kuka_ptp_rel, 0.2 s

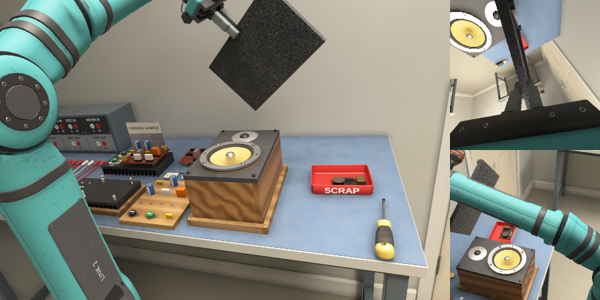R joints 2 -9 85 -43 100 94, 536 -165 423, -2 -67 -74, 97 -20 16, 14. Camera -232 -413 476, 84 36 -42, 33 -93 -15

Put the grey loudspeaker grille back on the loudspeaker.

PTP_REL {A1 -3.19, A2 -1.29, A3 4.64, A4 -5.48, A5 1.31, A6 -10.23}
GRIP(0.5)
